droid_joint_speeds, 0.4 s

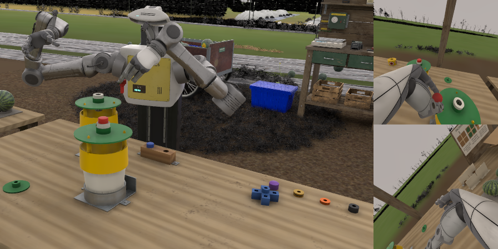R joints 10 73 56 134 -102 91 -58, 430 -373 1132, 75 61 -25, 58 -79 -21, 104, tips 9 -10 133, 25 112 135, 7 113 135, -11 113 131. L joints 69 44 -26 116 65 -89 90, 651 57 1073, 1 -66 -75, -100 -6 5, 13, tips 15 -27 134, 17 -64 135, 7 -48 68, -11 -47 60. Torso joints 529. Base. Camera 1828 487 1348, -93 -16 -33, -18 98 5

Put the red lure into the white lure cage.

[0.00, 0.01, 0.00, 0.00, 0.00, 0.00, 0.01, 0.00, 0.000, 0.000, 0.000, 0.000, 0.000, 0.000, 0.000, 0.000, 0.000, 0.000, 0.000, 0.000, 0.21, -0.31, -0.21, -0.22, -0.11, 0.04, 0.04, 1.00, 0.000, 0.000, 0.000, 0.001, 0.002, -0.001, 0.000, 0.000, 0.000, 0.000, 0.000, 0.000, 0.000, 0.000, 0.000, 0.000]
